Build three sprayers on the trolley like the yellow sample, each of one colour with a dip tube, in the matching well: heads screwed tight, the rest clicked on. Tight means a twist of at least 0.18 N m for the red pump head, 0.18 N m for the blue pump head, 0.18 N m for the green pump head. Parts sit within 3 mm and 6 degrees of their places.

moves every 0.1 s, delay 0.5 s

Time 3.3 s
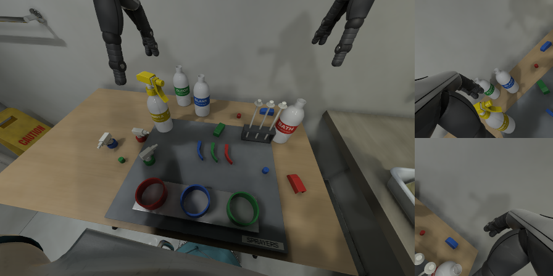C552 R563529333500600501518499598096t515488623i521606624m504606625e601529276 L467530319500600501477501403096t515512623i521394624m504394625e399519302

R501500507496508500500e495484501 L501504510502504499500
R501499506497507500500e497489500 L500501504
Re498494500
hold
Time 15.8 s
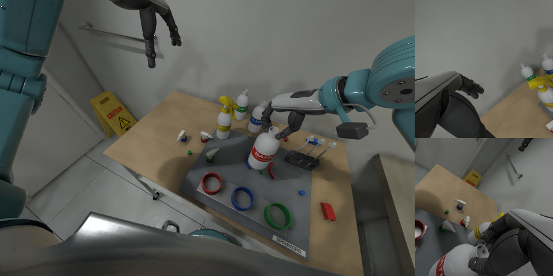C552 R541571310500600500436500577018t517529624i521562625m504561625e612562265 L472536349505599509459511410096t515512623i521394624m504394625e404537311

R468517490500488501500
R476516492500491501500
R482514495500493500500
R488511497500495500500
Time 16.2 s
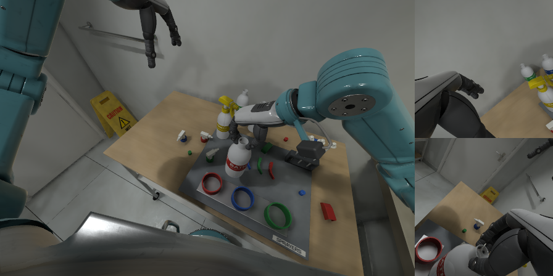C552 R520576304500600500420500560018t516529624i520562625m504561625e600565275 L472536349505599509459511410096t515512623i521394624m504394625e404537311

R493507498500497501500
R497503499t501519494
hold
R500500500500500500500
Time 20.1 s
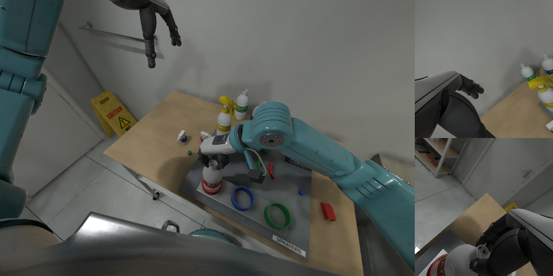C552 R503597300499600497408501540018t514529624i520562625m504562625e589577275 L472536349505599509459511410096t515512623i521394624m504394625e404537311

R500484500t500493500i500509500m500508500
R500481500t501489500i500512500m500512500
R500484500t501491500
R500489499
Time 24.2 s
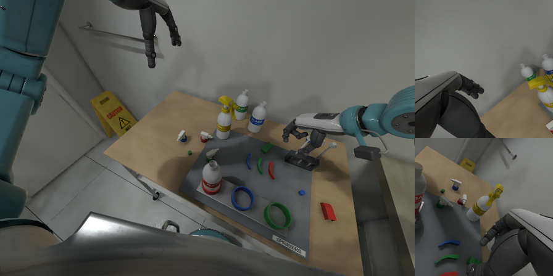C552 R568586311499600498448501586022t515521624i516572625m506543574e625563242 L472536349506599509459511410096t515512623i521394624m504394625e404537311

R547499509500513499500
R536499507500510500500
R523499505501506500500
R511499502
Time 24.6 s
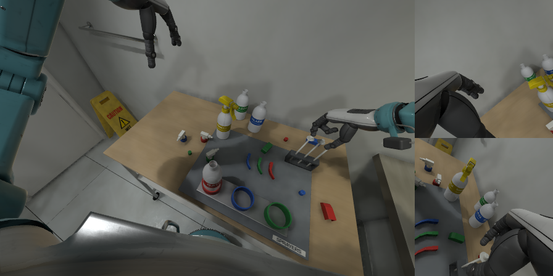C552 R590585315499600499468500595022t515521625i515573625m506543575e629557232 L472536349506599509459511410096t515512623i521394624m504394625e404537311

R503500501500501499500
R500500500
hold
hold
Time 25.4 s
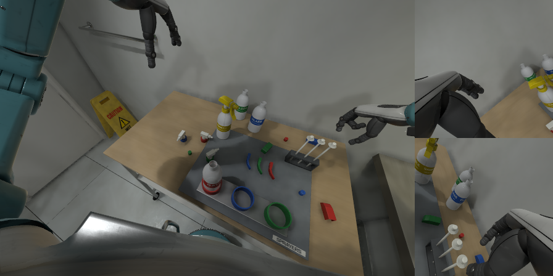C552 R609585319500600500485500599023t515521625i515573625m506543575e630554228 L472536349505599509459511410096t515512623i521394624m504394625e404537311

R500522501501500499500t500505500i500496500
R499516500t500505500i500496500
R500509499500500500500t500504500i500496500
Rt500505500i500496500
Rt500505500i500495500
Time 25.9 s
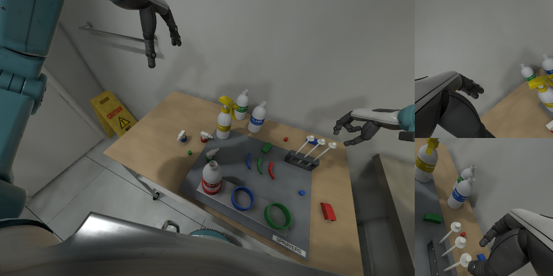C552 R609590319500600499485501599016t515526625i516569625m506543575e630555227 L472536349505599509459511410096t515512623i521394624m504394625e404537311

Rt500505500i500495500
Rt500505500i500495500
Rt500505500i501495500
Rt500503499i500497499m500500499
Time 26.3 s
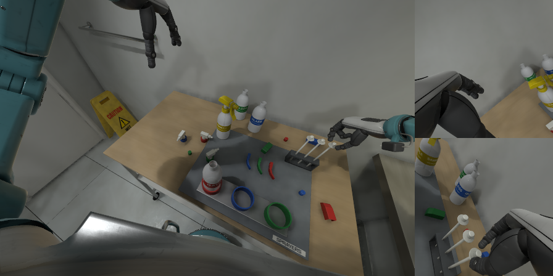C552 R609597319500600500485500599008t515531625i516565625m506543575e630557226 L472536349505599509459511410096t515512623i521394624m504394625e404537311

Rt500507497i501493497m500500497
Rt501511496i502489496
Ri502490496m500500497
Rm500500497
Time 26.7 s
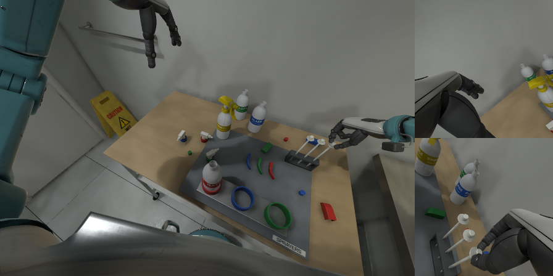C552 R609597319500600500485500599001t515536625i516561626m506543575e630557226 L472536349505599509459511410096t515512623i521394624m504394625e404537311

R500496500i501490497m500500497
R500490500m500500497
R500479500
R500467500m500500497
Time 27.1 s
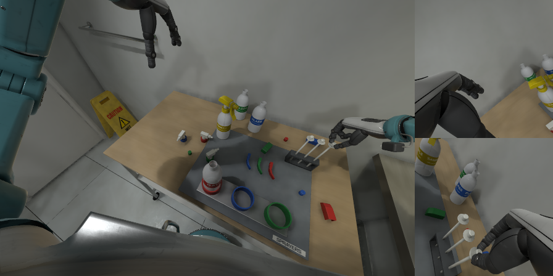C552 R609597319500600500485500599000t515537624i516559625m506544572e630557226 L472536349505599509459511410096t515512623i521394624m504394625e404537311

R500457500
R500451501
R497452500500499500500m500500497
R491456498500497500500
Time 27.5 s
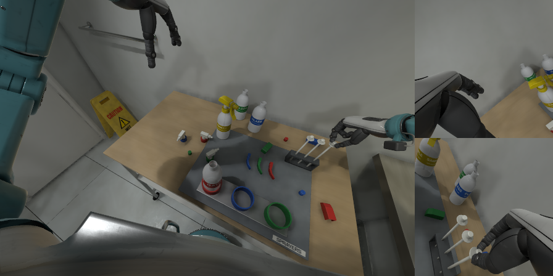C552 R609595319500600500485500599000t515537624i516559625m506544569e630557226 L472536349505599509459511410096t515512623i521394624m504394625e404537311

R480465496499493500500
R467476494499489500500m500501498e497495517
R455484492500485500500
R449489490500482500500
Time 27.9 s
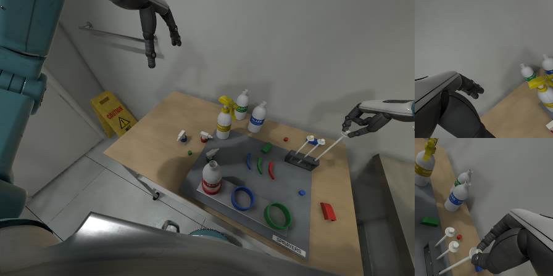C552 R609579319500600500485500599000t515537624i516559625m506544566e630553229 L472536349505599509459511410096t515512623i521394624m504394625e404537311

R446491489500481500500
R446492489500481500500
R446491489500481501500
R446491490499481501500
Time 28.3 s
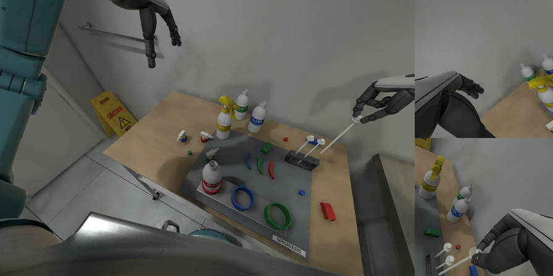C552 R601564318500600500476500597000t515537624i516559625m506544564e629551236 L472536349505599509459511410096t515512623i521394624m504394625e404537311

R446491490499481500500
R446492490500481500500
R446491489500481501500
R445491489500481501500
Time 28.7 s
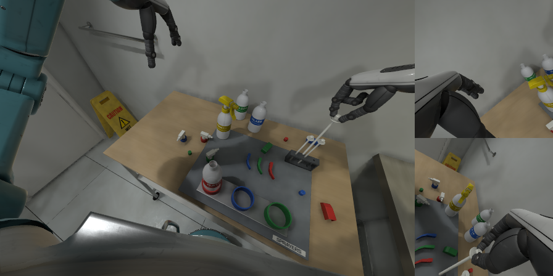C552 R580559314501600500451500587000t515537624i516559625m506545563e626552245 L472536349505599509459511410096t515512623i521394624m504394625e404537311

R445491489500482500500
R446491490500482500500
R446491490500481501500
R446491489500481501500
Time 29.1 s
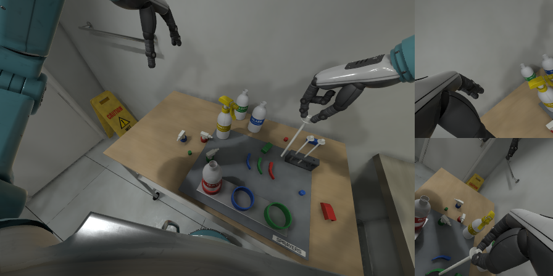C552 R557556309501600500430501571000t515537624i516559625m506545563e619552259 L472536349505599509459511410096t515512623i521394624m504394625e404537311

R447491489500482501500
R450492490500482500500
R458494492500485500500
R470495494500490501500
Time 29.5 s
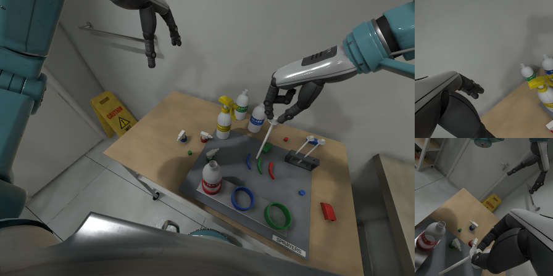C552 R534552305501600500413501550000t515537624i516559625m506545563e607549275 L472536349505599509459511410096t515512623i521394624m504394625e404537311

R484497497500495501500
R494499499500498501500
hold
hold
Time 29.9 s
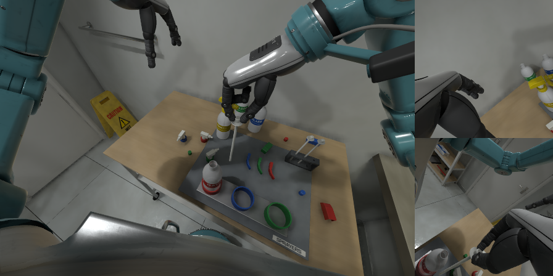C552 R512548301501600500403501525000t515537624i516559625m506545563e590545286 L472536349505599509459511410096t515512623i521394624m504394625e404537311

hold
R501501500
R501503500500500501500
R501507501499500502500
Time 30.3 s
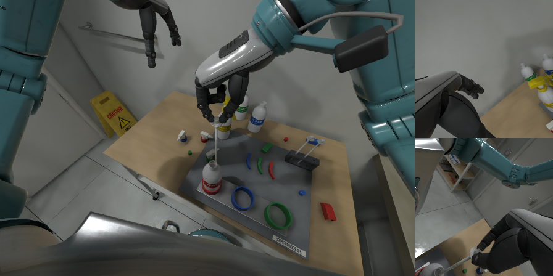C552 R504547299500600500401500515000t515537624i516559625m506545563e582543290 L472536349505599509459511410096t515512623i521394624m504394625e404537311

R501512501499500503500
R500520501
R500528500
R500536500
R500542500
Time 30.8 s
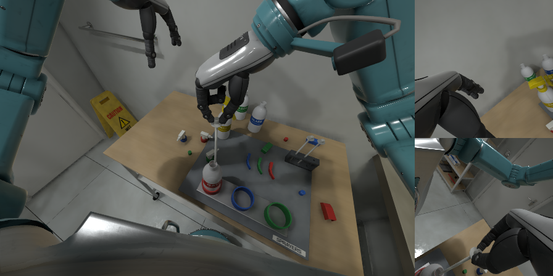C552 R504548300500600500401500515000t515537624i516559625m506545563e583544289 L472536349505599509459511410096t515512623i521394624m504394625e404537311

R500546500
R500547500
R500546500
R500543500t502510497
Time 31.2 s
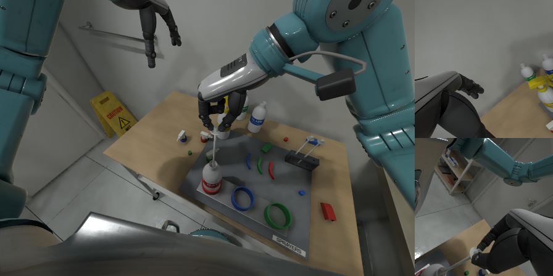C552 R504555300497600499401497515000t515537624i516559625m506545563e585551288 L472536349505599509459511410096t515512623i521394624m504394625e404537311

R500533500
R500522500
R500510500500500501500
hold
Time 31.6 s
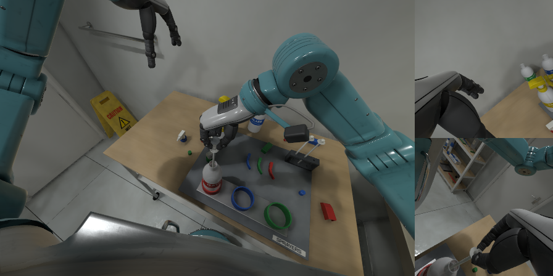C552 R504574300497600499401497515000t515537624i516559625m506545563e588563283 L472536349505599509459511410096t515512623i521394624m504394625e404537311

R500500500
hold
hold
R500502500
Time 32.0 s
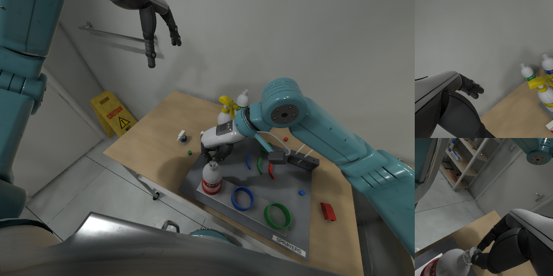C552 R504588300497600499401497515000t516537624i516559625m506545563e590572278 L472536349505599509459511410096t515512623i521394624m504394625e404537311

R500504500
R500505500
R500505500
R500505500500500499500
R500504500
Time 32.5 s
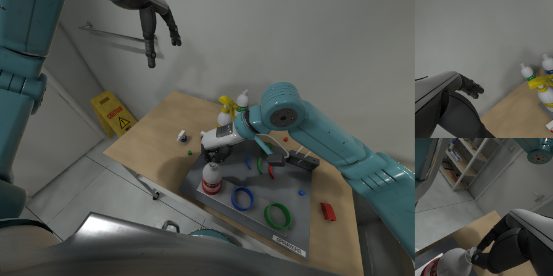C552 R504589300496600499401496515000t516537624i516559625m506545563e590572277 L472536349505599509459511410096t515512623i521394624m504394625e404537311

hold
hold
hold
Rt501505498i501495498 L502507501t500495501i500505501m500506500
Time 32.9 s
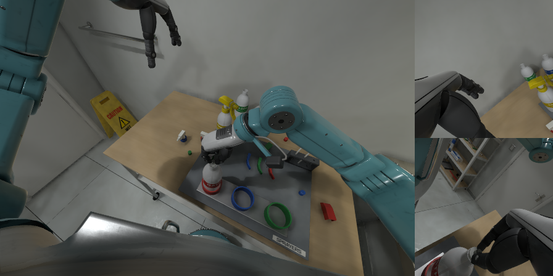C552 R504591300496600499401496515000t516537624i516559625m506545563e591573277 L472536349505599509459511410096t515512623i521394624m504394625e404537311

Rt499500500i500499500 L504516502t500489501i500511501m500511500
Rt500499500i500501500 L508530504499500501500t500489501i500512501m500512500
R500498500t500498500i500502500 L512542506498501501500t500487500i500512500m500512500
R500493500t501498500i500502500 L515550507t500488500i500511500m500512500
R501487500500501501500t500497500i499503500 L515553507499501501500t500488500i500511500m500512500
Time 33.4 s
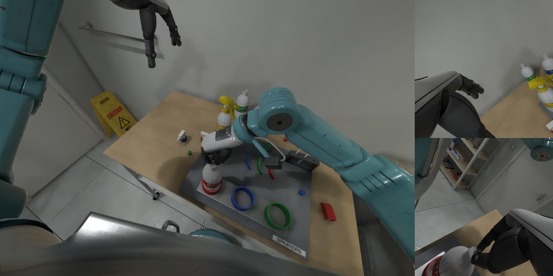C552 R504592300497600499401497515000t516537624i516559625m506545563e590574276 L472536349505599509459511410096t515512623i521394624m504394625e404537311

R507485502499504501500t500491500i499508500m500499504 L515554507499501501500t500487500i500511500m500512500
R514488503498507502500t500486500i500513500 L515554507498501501500t500495500i500502500m500501500
R523496505498512503500t500482500i500517500m500499508 L515554507t501483498i500509499m500504499
R530504506497516503500t500481500i500518500m500500505 L515554507499501501500t500499500i500504500m500504500e506522497
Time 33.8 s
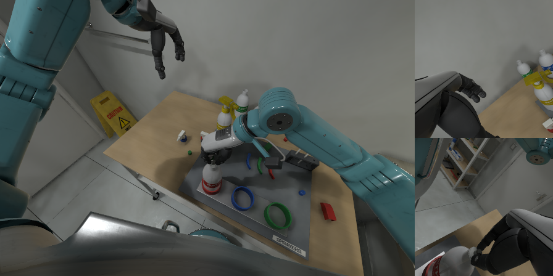C552 R504591300497600499401497515003t515535625i516561626m506545563e590573277 L475547351505600508458509410078t515500624i521407626m504406625e404543311

R533508507496518504500t500481500i500518500m500500506 L515554507499501501500t500495500i500505500m500504500
R534510508496518504500t500481500i500518500m500500504 L515554508498501501500t501484497i500513498m500509499
R535510508497519504500t500481500i500515500 L515554508t499502500i500499500m500501500
R535510508497519504500t500482498i500515498 L515554507499500501500i500497500
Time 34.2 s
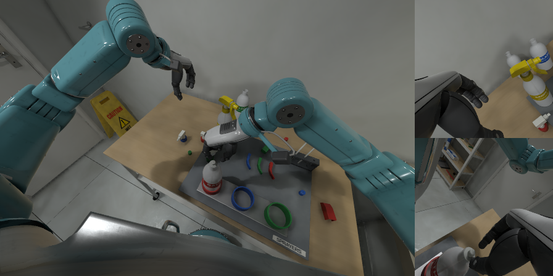C552 R507586300495600498402496520013t515528625i515568626m507544565e593571276 L481569354503600505457506410052t515486624i521420626m504419625e406554310

R534510507497519504500t500489498m500500501 L514552506499500501500
R534511507496518504500 L513548506499501501500
R535511507496518504500 L509536505499501500500
R535510507497519504500 L506523503
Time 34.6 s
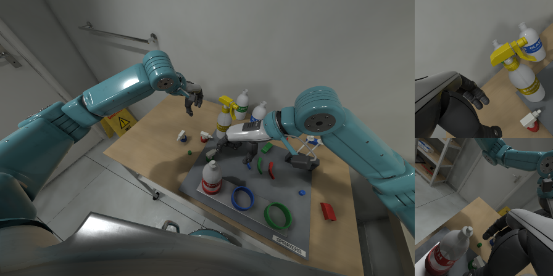C552 R519589303489599495410492544047t515505625i515591626m506544572e604574266 L488592357502600503455503411038t516478624i521426625m504423625e410563308

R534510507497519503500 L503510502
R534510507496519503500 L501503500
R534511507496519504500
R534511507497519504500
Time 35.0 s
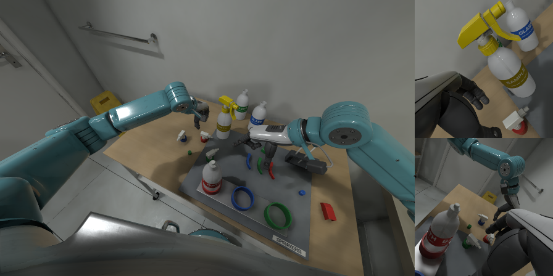C552 R533593306482598495426490567070t515489623i515604624m506543574e614575252 L493613359500600500455500411044t515482624i521424625m504423625e416573307

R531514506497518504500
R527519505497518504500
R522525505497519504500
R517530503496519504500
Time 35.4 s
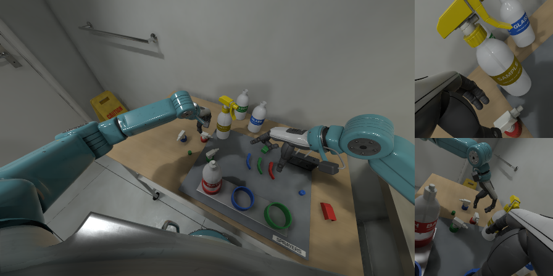C552 R548597309475597495448490585071t515488623i515604624m506543574e621573240 L495619360500600500454500411044t514483624i521424625m504423625e418575306

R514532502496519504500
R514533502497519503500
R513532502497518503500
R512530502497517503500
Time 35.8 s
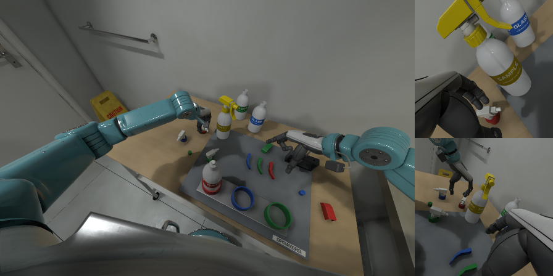C552 R560603311468595499472492596071t515488623i515604624m506543574e624571230 L495619360500600500454500411044t514483624i521424625m504423625e418575306

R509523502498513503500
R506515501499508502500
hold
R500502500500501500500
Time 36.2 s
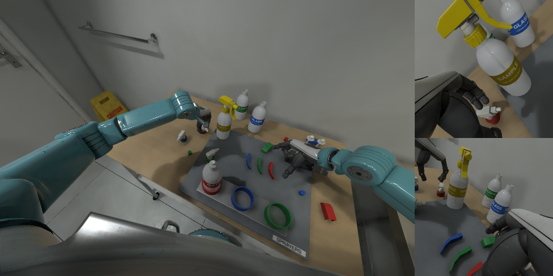C552 R567616313463593503500496600071t515488623i515604624m506543574e623575224 L495619360500600500454500411044t514483624i521424625m504423625e418575306

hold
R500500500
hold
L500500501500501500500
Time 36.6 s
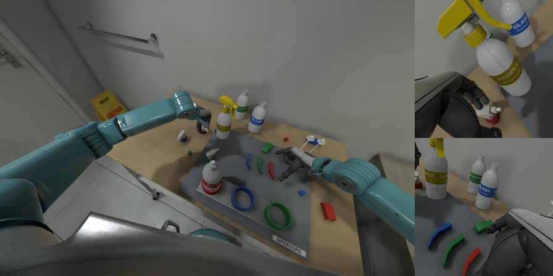C552 R571625313460591508519500598071t515488623i515604624m506543574e620579221 L495619360500600500454500411044t514483624i521424625m504423625e418575306

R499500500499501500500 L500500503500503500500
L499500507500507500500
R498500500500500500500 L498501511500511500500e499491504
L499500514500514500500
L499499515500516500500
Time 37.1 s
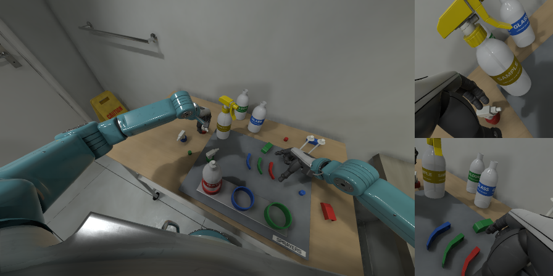C552 R571626313460591508520500598071t515488623i515604624m506543574e620580221 L495619360500600500454500411044t514483624i521424625m504423625e418575306

L499500516500517500500
L498500517500518500500
L498500516500517500500
L499499515500516499500
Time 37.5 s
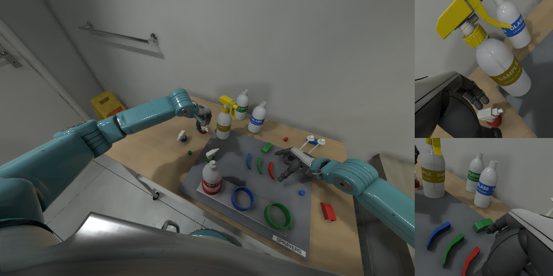C552 R570626314460591508520501598071t515488623i515604624m506543574e620580221 L495620363500600500446500416044t514483624i521424625m504423625e418574307

L499499512501513499500
L499499509501509500500
L500500505500505501500
L500500502
